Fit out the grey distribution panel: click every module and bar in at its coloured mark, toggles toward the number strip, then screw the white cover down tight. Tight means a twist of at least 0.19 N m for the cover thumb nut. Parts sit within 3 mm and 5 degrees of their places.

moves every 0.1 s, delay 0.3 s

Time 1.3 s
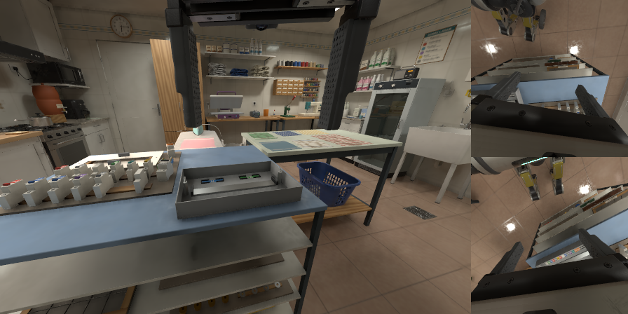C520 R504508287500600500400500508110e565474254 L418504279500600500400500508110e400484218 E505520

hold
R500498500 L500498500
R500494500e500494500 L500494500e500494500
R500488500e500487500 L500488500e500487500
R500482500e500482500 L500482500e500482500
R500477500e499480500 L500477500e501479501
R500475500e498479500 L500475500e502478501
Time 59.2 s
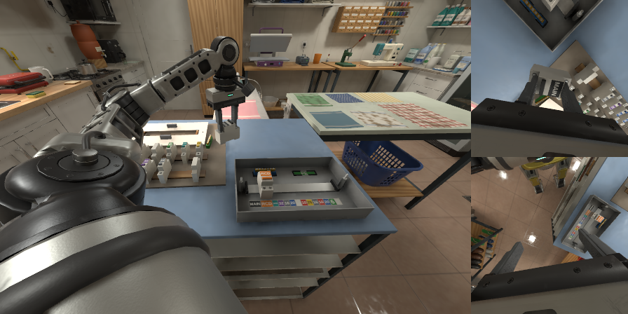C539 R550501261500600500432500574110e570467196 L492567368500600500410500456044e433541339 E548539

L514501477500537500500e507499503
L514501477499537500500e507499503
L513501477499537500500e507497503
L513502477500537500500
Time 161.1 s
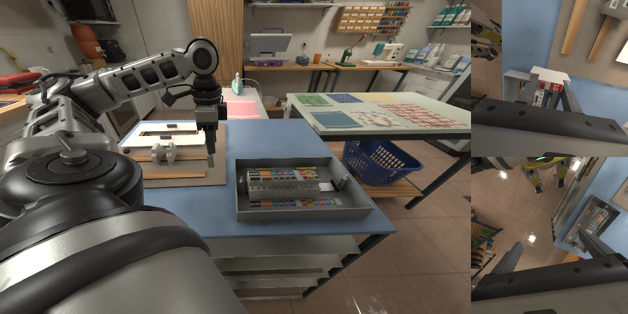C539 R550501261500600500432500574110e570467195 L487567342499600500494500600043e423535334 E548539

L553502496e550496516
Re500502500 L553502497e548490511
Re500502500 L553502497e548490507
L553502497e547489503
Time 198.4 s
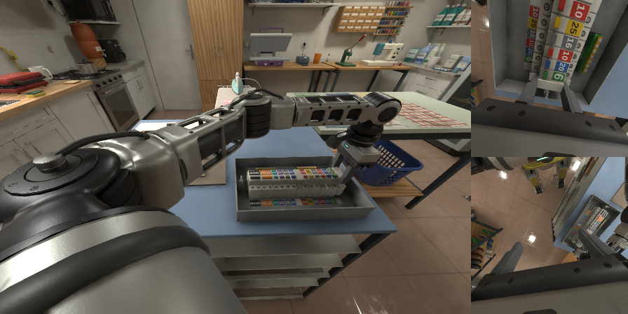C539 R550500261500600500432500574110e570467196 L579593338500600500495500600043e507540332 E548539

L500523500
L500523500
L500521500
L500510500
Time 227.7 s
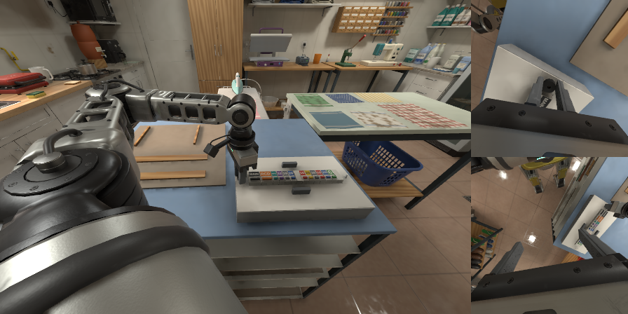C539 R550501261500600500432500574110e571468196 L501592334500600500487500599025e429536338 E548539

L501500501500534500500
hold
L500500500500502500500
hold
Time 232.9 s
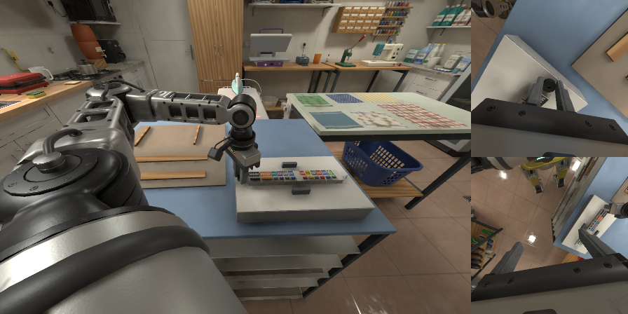C539 R550501261500600500432500574110e571468196 L502592334500600501466499594024e430536338 E548539

L500501502500555500500
L500501501500534500500
hold
L500500500500502500500
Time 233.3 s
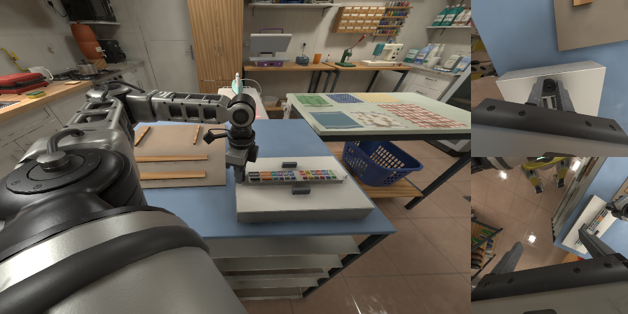C539 R550501261500600500432500574110e571468196 L502592335500600500555500583024e430536338 E548539

hold
hold
L500500499500475500505e499497501
L499500498500450500500
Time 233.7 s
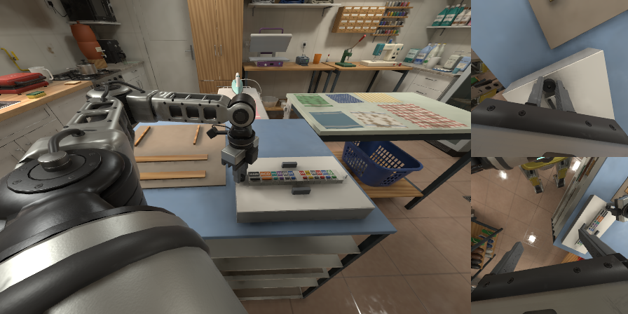C539 R550501261500600500432500574110e571468196 L502592335500600500559500581023e430536338 E548539

L499500498500442500500
L500500499500441500500
L501500499500441500500
L501500498500450500492
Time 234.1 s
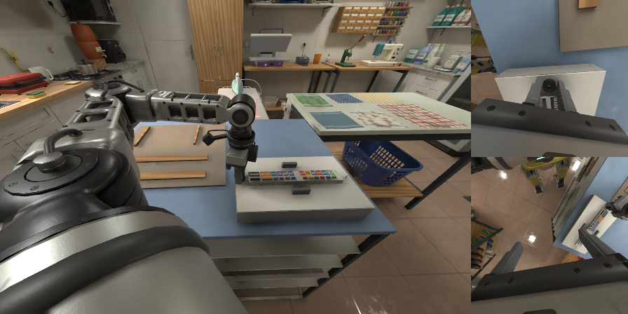C539 R550501261500600500432500574110e571468196 L501592334500600500492500600028e429536338 E548539

L500500499500491500500
L499500501500535500500e499497501
L499500502500555500500
L500500502500559500500
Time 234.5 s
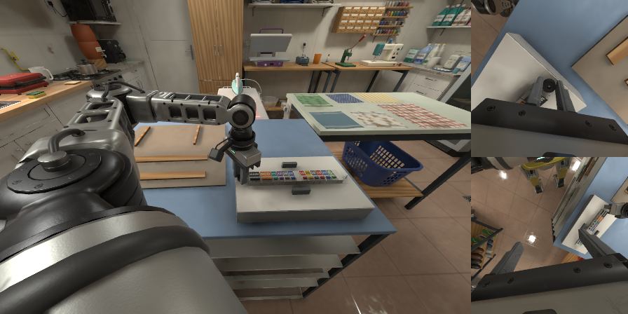C539 R550501261500600500432500574110e571468196 L502592334500600500448500586025e430537338 E548539

L500500502500559500500
L500500502500550500510
L500500500500509500503
L500500499500465500500
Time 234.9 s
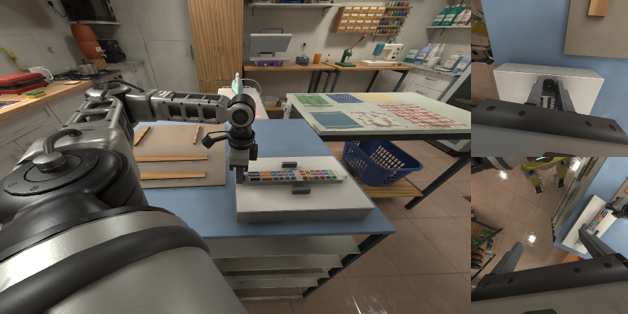C539 R550501261500600500432500574110e571468196 L502592335500600500532500595025e429536338 E548539

L500500498500445500500
L500500498500441500500e500498501
L500500498500441500500
L501500499500450500492
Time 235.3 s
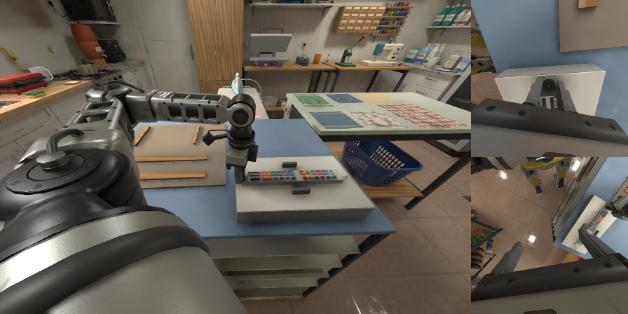C539 R550501261500600500432500574110e571468196 L502592334500600500492500600028e429536338 E548539

L500500500500491500500
L500500501500535500500
L500500502500555500500
L500500502500559500500
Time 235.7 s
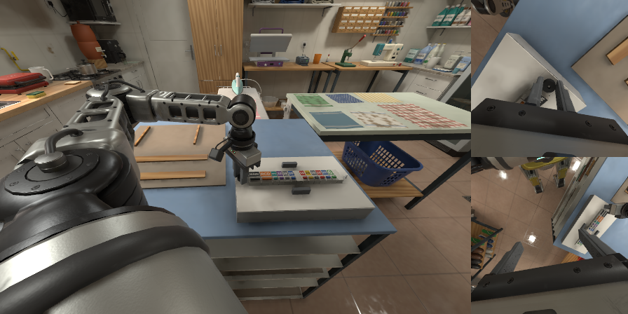C539 R550501261500600500432500574110e571468196 L502592334500600500448500586025e430536338 E548539

L500500502500559500500e500497501
L501500502500550500510
L500500500500509500503
L499500499500465500500
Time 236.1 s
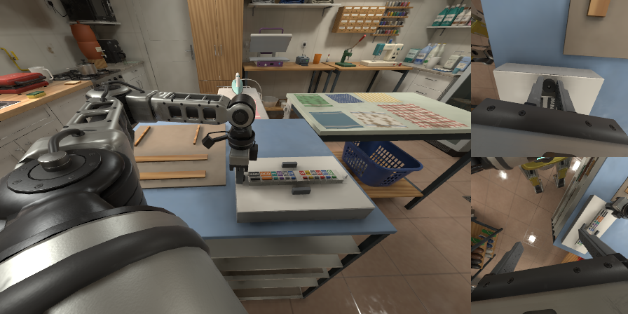C539 R550501261500600500432500574110e571468196 L502592335500600500532500595025e429536338 E548539

L499500498500445500500
L500500498500441500500
L501500498500441500500
L501500498500450500492
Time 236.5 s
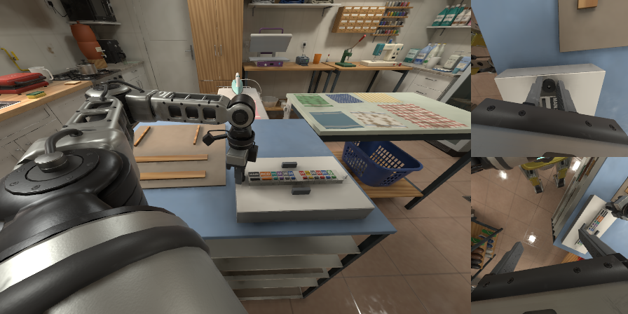C539 R550501261500600500432500574110e571468196 L501592335500600500492500600028e429536338 E548539

Re500501500 L500500500500491500500e501497500
L499501501500535500500
L499501502500555500500
L500501502500559501500
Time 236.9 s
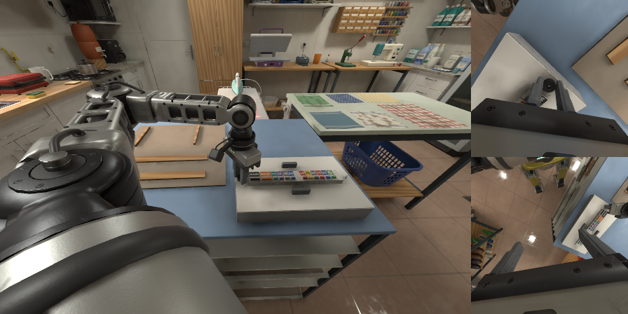C539 R550501261500600500432500574110e571468196 L502592334500600500448500586024e430536338 E548539

L500500502500559501500
L500500502500550500510
L500500500500509500504
L500500499500465500500
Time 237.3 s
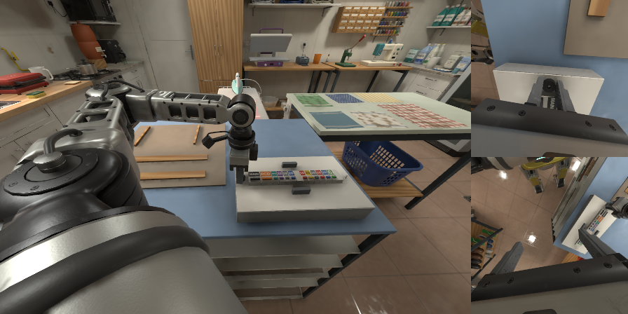C539 R550501261500600500432500574110e571468196 L502592335500600500532500595024e430536338 E548539

L500500498500445500500e500498501
L500500498500441500500
L500500498500441500500
L500500498500450500492
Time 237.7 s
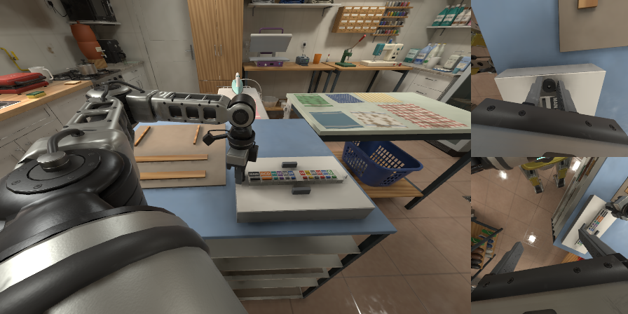C539 R550501261500600500432500574110e571468196 L502592334500600500492500600028e430536338 E548539

L500500500500491500500
L500500501500535500500
L500500502500555500500
L500500502500559500500e499497501
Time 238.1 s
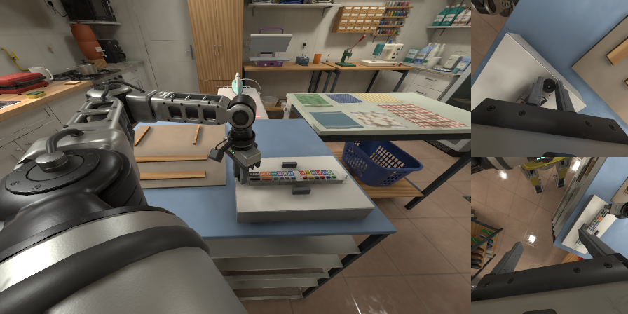C539 R550501261500600500432500574110e571468196 L502592334500600500448500586024e430536338 E548539

L500500502500559500500
L501500502500555500500
L501500501500534500500
hold
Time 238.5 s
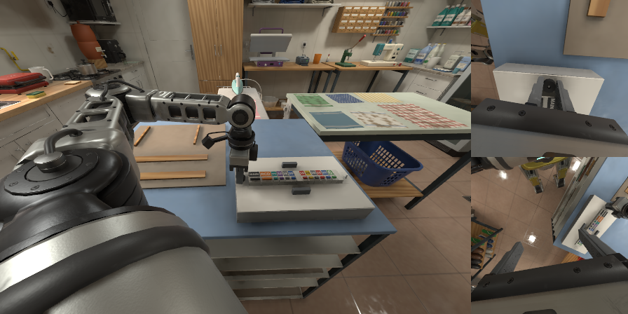C539 R550501261500600500432500574110e571468196 L502592335500600500532500595023e429536338 E548539

L500500500500502500500
hold
hold
L500500499500475500510
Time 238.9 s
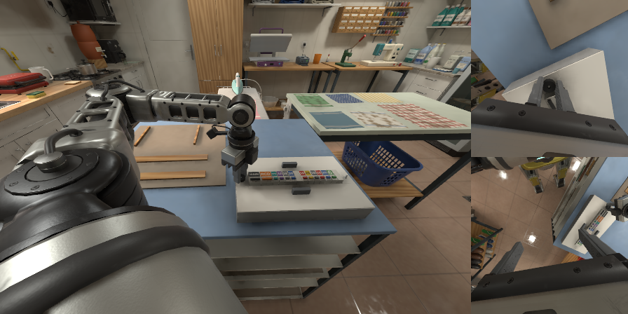C539 R550501261500600500432500574110e571468196 L502592335500600500559500581023e430536338 E548539

L499500498500450500505
L500500498500442500500
L500500498500441500500
Re500501500 L500500498500441500500e501497501
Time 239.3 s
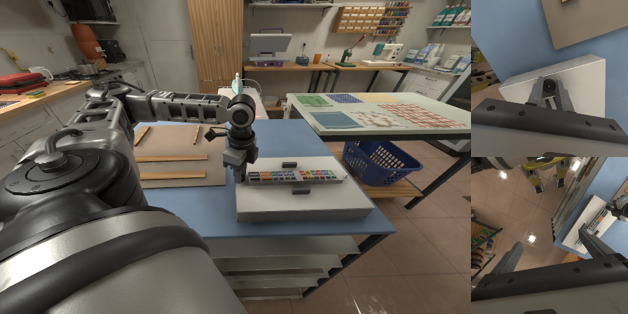C539 R550501261500600500432500574110e571468196 L502592335500600500525500597029e429536338 E548539

L500500499500450500492
L501500500500491500500
L500500501500535500500
L500500502500555500500
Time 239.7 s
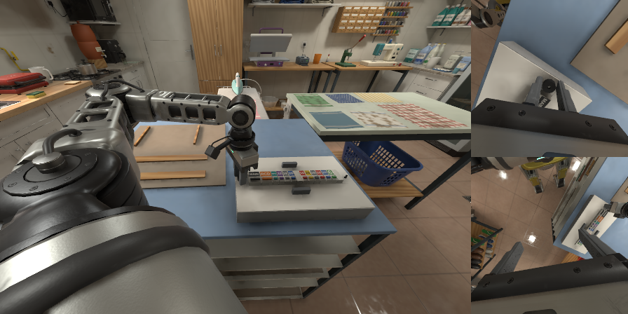C539 R550501261500600500432500574110e571468196 L502592334500600500444500583024e430535338 E548539

L500500502500559500500
L500500502500559500500
L500500502500550500510
L500500500500509500505
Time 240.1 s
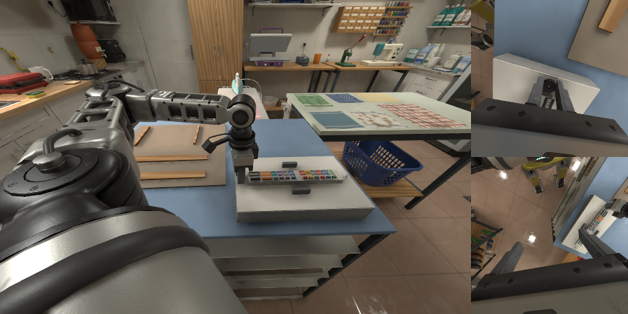C539 R550501261500600500432500574110e571468196 L502592335500600500510500599023e430536338 E548539

L500500499500465500500
Re500501500 L500500498500445500500e500497500
L500500498500441500500
L500500498500441500500
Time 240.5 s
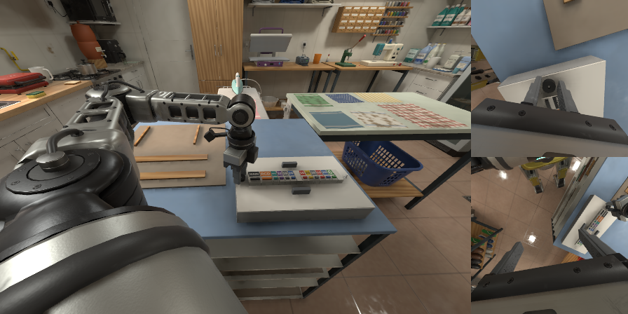C539 R550501261500600500432500574110e571468196 L502592335500600500525500597028e430536338 E548539

L500500498499450500492
L500500500500491500500
L500500501500535500500
L500500502500555500500
